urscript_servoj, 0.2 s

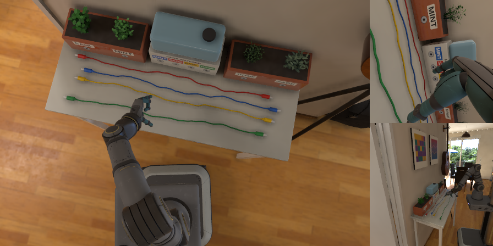R joints -18 11 11 131 100 -43 -96, 434 61 121, 3 -50 -86, 100 0 3, 61, tips 13 -11 103, 13 89 104, 5 37 63. Torso joints 578. Base. Camera 246 -35 1138, 14 -2 -99, -3 -100 2
servoj([-0.3069, 0.1907, 0.1987, 2.2933, 1.7428, -0.7586, -1.6814])
rq_move(63)
set_thumb([0.013, -0.011, 0.103])
set_index([0.013, 0.089, 0.104])
set_middle([0.005, 0.037, 0.063])
set_torso([0.578])
set_base([0.000, 0.000, 0.0000])

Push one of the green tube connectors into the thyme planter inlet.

servoj([-0.3396, 0.2134, 0.2025, 2.2892, 1.7539, -0.7999, -1.7160])
set_thumb([0.013, -0.010, 0.103])
set_index([0.014, 0.089, 0.104])
set_middle([0.005, 0.036, 0.063])
